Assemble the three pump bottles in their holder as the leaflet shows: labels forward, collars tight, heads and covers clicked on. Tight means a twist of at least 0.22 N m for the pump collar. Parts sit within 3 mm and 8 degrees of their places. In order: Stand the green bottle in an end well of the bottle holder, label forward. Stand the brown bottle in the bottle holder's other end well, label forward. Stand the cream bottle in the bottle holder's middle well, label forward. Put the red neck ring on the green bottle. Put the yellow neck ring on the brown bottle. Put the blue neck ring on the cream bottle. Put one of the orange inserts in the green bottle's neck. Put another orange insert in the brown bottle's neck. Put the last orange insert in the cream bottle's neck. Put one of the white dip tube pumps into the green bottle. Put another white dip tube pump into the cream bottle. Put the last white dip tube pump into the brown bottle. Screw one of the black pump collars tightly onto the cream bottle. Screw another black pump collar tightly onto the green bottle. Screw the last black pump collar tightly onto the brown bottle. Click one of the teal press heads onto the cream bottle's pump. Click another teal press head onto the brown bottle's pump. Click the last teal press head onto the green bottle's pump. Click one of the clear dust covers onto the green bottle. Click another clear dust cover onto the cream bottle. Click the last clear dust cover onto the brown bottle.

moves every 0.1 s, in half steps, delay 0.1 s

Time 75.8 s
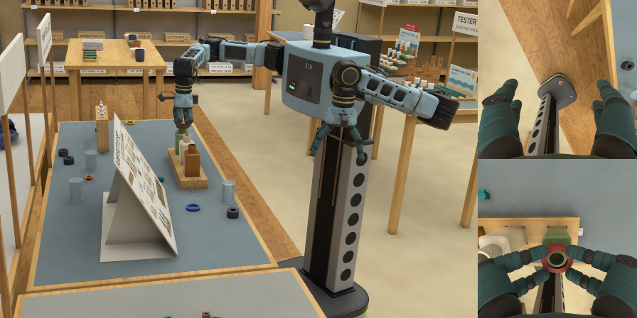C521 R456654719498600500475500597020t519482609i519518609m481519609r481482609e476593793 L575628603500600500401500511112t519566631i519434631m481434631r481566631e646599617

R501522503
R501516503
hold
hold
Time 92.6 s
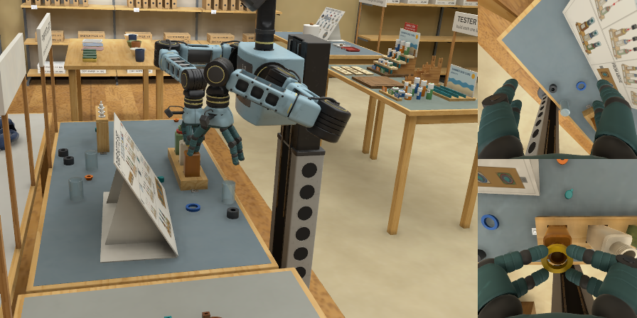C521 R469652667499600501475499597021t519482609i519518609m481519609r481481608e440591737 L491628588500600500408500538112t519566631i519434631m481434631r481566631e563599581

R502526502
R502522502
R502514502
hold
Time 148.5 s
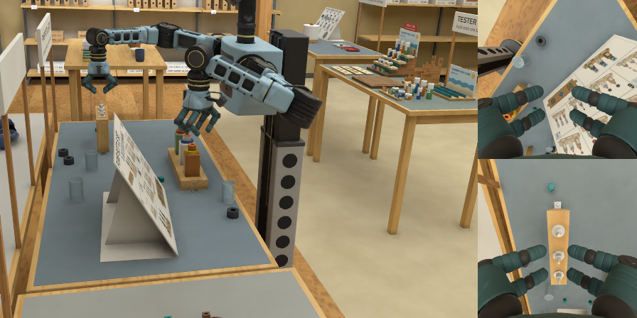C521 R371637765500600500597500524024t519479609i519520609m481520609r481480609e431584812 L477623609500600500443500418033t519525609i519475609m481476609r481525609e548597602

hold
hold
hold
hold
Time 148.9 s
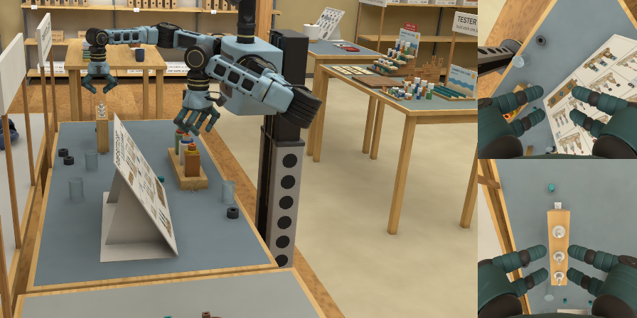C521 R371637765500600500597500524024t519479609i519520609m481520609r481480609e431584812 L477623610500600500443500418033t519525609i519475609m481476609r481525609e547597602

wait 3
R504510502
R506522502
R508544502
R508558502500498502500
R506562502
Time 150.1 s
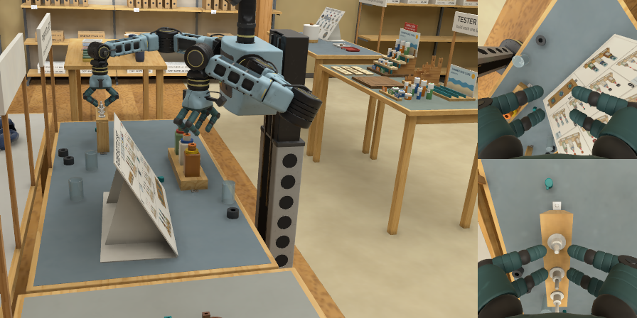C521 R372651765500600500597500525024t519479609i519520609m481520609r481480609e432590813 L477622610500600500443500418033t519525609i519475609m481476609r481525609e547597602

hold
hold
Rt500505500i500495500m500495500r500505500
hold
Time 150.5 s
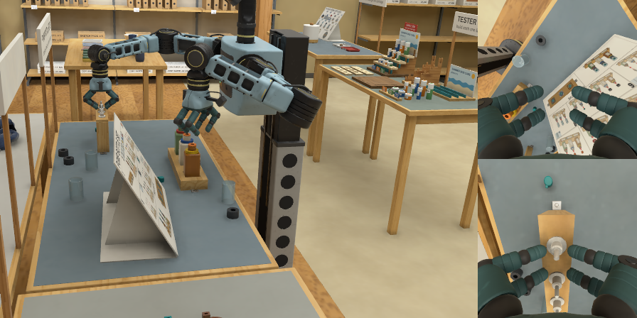C521 R372653766500600500597500525024t519480609i519520609m481520609r481480609e432590814 L477622610500600500443500418033t519525609i519475609m481476609r481525609e547597602

Rt500505500r500505500
Rt500505500i500495500m500495500r500505500
Rt500501499i500499499m500499499r500501499
Rt500502498i500497498m500496498r500504498
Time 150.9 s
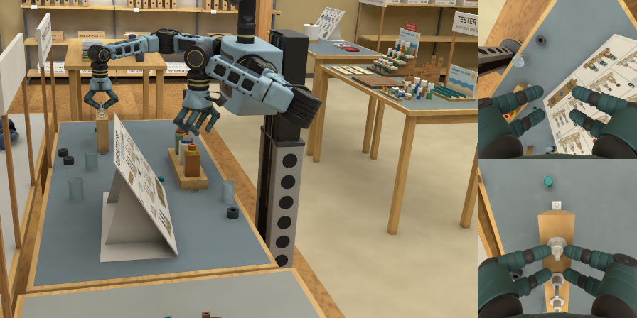C521 R372653766500600500597500525013t519486609i519515609m481514609r481486609e432590814 L477623610500600500443500418033t519525609i519475609m481476609r481525609e547597602

R502500500t500502498i500497498
Ri500496498
Rr500502499
Rm500499500
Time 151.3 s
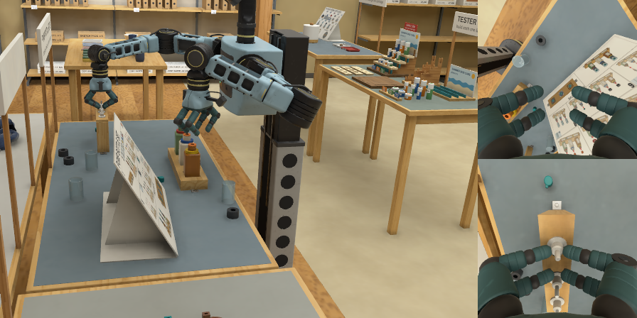C521 R372653765500600500597500525011t519486608i519514608m481512607r481488607e432590813 L477623610500600500443500418033t519525609i519475609m481476609r481525609e547597602

Ri500497499m500499500
Rt500503499
hold
R502490502
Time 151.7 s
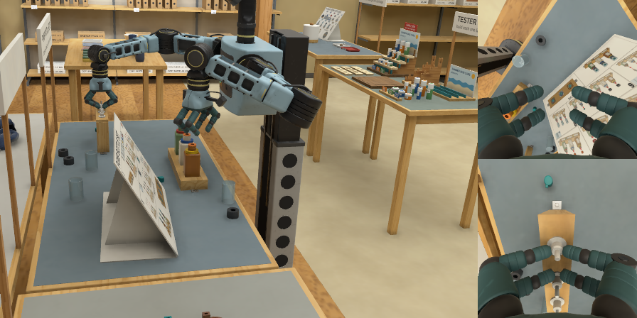C521 R372653765500600500597500525011t519487608i519514608m481511607r481489607e432590813 L477623610500600500443500418033t519525609i519475609m481476609r481525609e547597602

R502478502
R502456502
R502432500
R502404500
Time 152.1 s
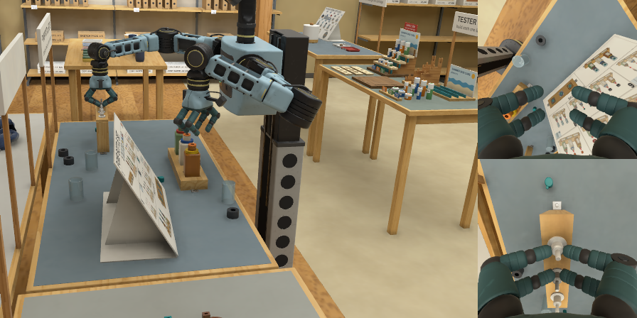C521 R372648766500600500597500525011t519487609i519514608m481511607r481489607e432588814 L477623610500600500443500418033t519525609i519475609m481476609r481525609e547597602

R502376500
R502362500
R504360500
R518372493t500502499i500496498r500501500e501448482
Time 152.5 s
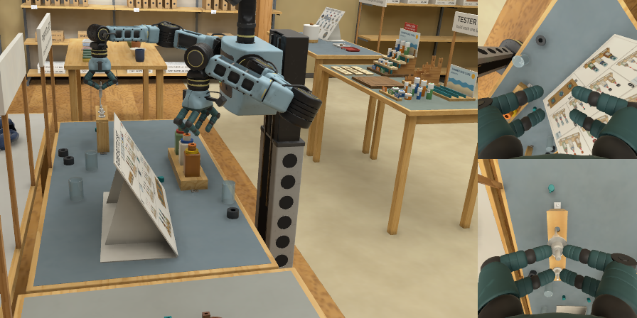C521 R372627765500600499597500525011t519487609i519514609m481510607r481489607e432581813 L477623610500600500443500418033t519525609i519475609m481476609r481525609e547597602

R543388478
R574406458
R607426439
R630444424
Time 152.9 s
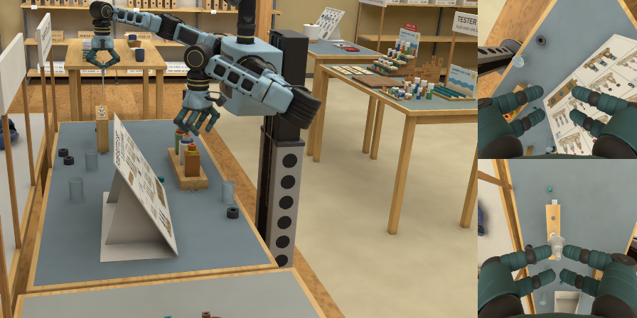C521 R380609761499600499597501525011t519487609i519514609m481510607r481490607e434573813 L477623610500600500443500418033t519525609i519475609m481476609r481525609e547597602

R644462417
R648474415
R650482415e501472482
R650488415e497466470
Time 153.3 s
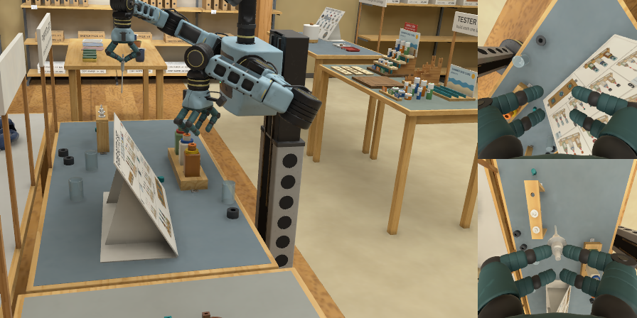C521 R404602746498600500597502525011t519487609i519514609m481510607r481490607e435570812 L477623610500600500443500418033t519525609i519475609m481476609r481525609e547597602

R650494413
R650498413
R650504413
R644510419
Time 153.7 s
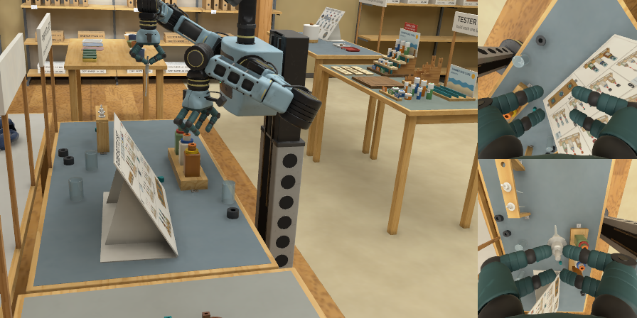C521 R429600731498600500597501525011t519487609i519514609m481510607r481490607e434563803 L477623610500600500443500418033t519525609i519475609m481476609r481525609e547597602

R636518425
R617530436
R595542449
R568552465
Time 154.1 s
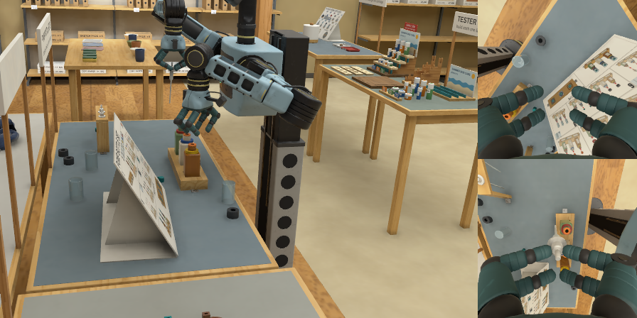C521 R451604718499600501597501525011t519487609i519514609m481510607r481490607e433557790 L477623610500600500443500418033t519525609i519475609m481476609r481525609e547597602

R539558482
R518552495
R506540500
R504524502
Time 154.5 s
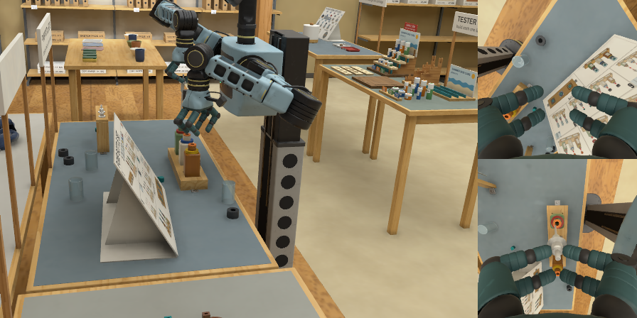C521 R458613714500600500597500525011t519487609i519514609m481510607r481490607e431559786 L477623610500600500443500418033t519525609i519475609m481476609r481525609e547597602

R502512502
hold
hold
hold
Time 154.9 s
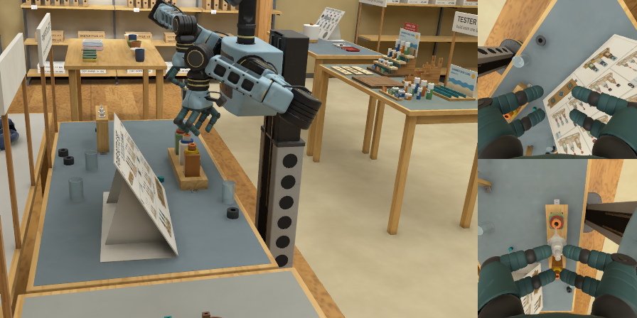C521 R458616714500600500597500525011t519487609i519514609m481510607r481490607e431560786 L477623610500600500443500418033t519525609i519475609m481476609r481525609e547597602

Rt500502500i500495497
hold
hold
hold
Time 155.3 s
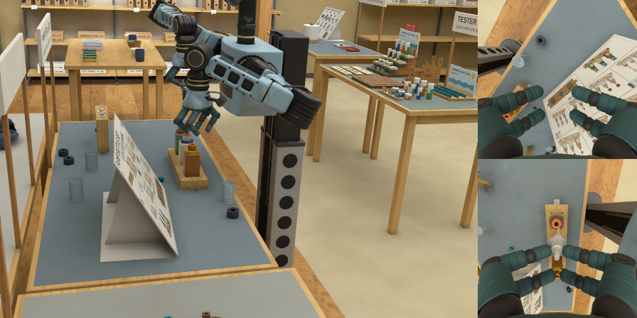C521 R458616714500600500597500525011t519486610i519513608m481510607r481490607e431560786 L477623610500600500443500418033t519525609i519475609m481476609r481525609e547597602

hold
hold
R500508502500500504500e504492496
R498516500500500508500
R498520500500500508500
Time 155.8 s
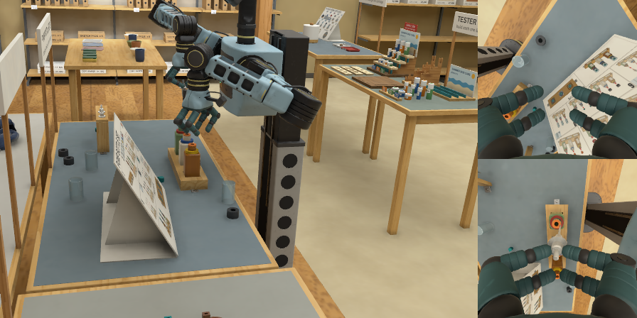C521 R458616714499600500597501525011t519486610i519513608m481510607r481490607e431559785 L477623610500600500443500418033t519525609i519475609m481476609r481525609e547597602

R500522500
R502526502
R502534504
R502556504
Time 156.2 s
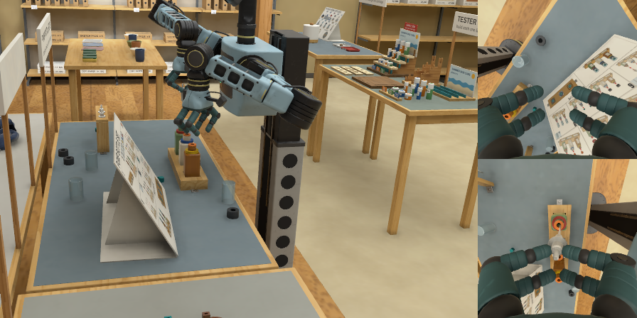C521 R457621713496600500597504525011t519486610i519513608m481510607r481490607e431560784 L477623610500600500443500418033t519525609i519475609m481476609r481525609e547597602

R502580504
R502600502t500503497i500497498
R502606502
R502596502
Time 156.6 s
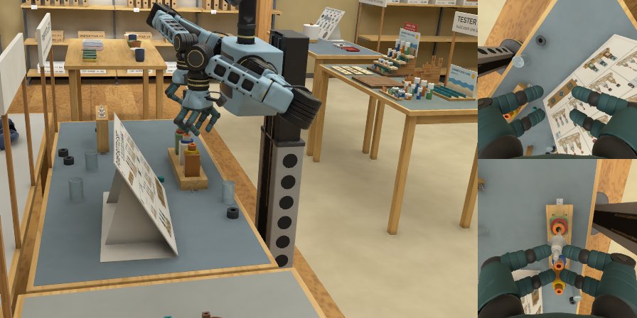C521 R457635714496600500597503525011t519486609i519513608m481510607r481490607e428566781 L477623610500600500443500418033t519525609i519475609m481476609r481525609e547597602

R502580504
R504558504498500502500
R504538504
R502520502
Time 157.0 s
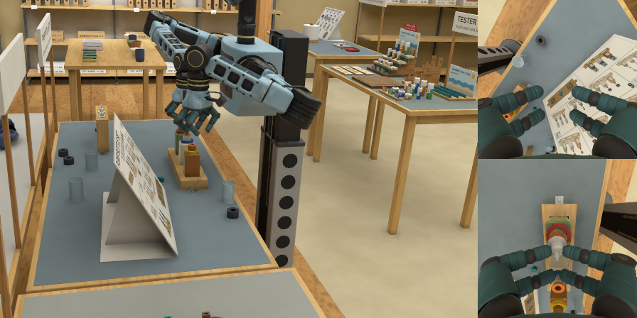C521 R457649714496600500597504525011t519487609i519513608m481510607r481490607e426570778 L477623610500600500443500418033t519525609i519475609m481476609r481525609e547597602

hold
hold
hold
Rt500502499
Rt500501500i500499500
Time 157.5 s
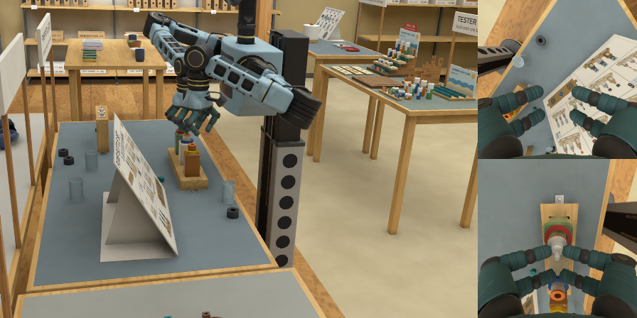C521 R457650714496600499597504525011t519487609i519513608m481510607r481490607e426571778 L477623610500600500443500418033t519525609i519475609m481476609r481525609e547597602

Rt500499500i500501500m500501500r500499500
Rt500497500i500503500m500503500r500497500
Rt500495499i500505499m500506500r500494500
Rt500494500i500507500m500508501r500492501
